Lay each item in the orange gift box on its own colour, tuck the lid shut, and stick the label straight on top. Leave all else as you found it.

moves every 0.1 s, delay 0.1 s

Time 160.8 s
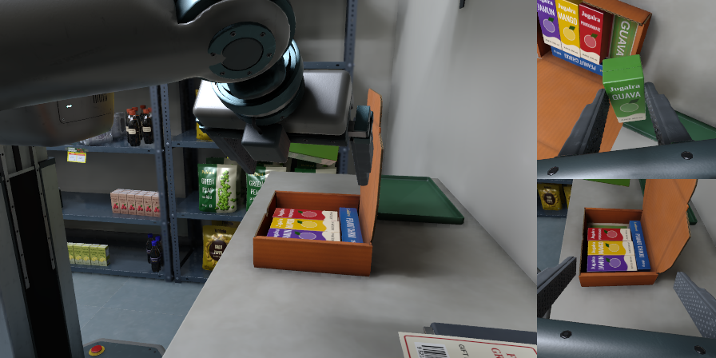C517 R512531367526558577595500468128e410503303 L514539445548584474490534593047e504495539

L495529471526517487500
L497528486520513490500
L499523495514508494500
L499514500507504497500
L499506501503502499500
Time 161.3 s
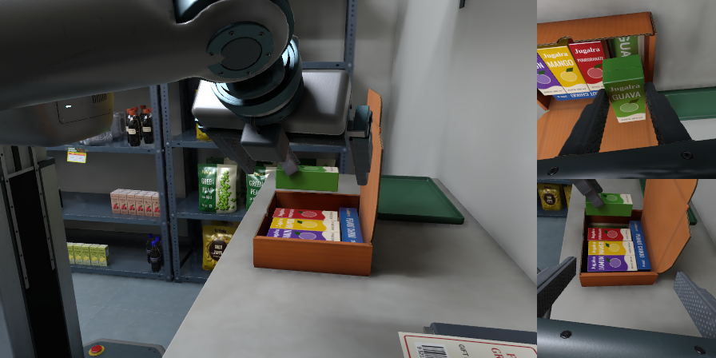C517 R512531367526558577595500468128e410503303 L513550435558581491514501599047e505493519

hold
hold
L499503502
L500508503500500502500
L500517503501500509500
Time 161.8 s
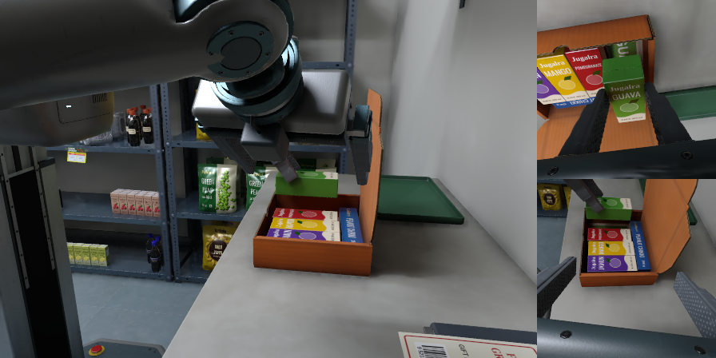C517 R511531367526558577595500468128e410503303 L513552435558581492515500599047e505494519

L502522503502500517500
L503520501503500519500
L504513498502500517500
L504507496501500510500
L503503495500500503500
